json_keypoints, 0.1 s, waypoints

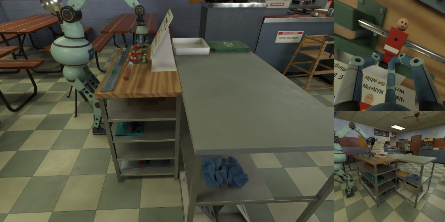R 520 -114 912, 1 -14 -99, 13 98 -13, 11, tips 0 -23 146, 12 6 142, 1 5 143. Base. Camera 662 -1657 1332, 3 83 -56, 100 -3 0
{"arm": {"points": [519.1, -97.3, 1031.2, 518.0, -129.0, 914.4, 522.1, -98.3, 910.2], "thumb": [0.0, -22.6, 145.7], "index": [11.5, 5.7, 141.9], "middle": [1.1, 5.4, 142.7]}, "base": [0.0, 0.0, 0.000]}

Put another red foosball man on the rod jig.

{"arm": {"points": [517.0, -105.2, 1029.1, 519.3, -131.8, 911.7, 522.0, -112.2, 909.0], "thumb": [0.0, -3.0, 136.3], "index": [-4.5, -2.9, 131.1], "middle": [18.0, -10.5, 126.2]}, "base": [0.0, 0.3, 0.000]}
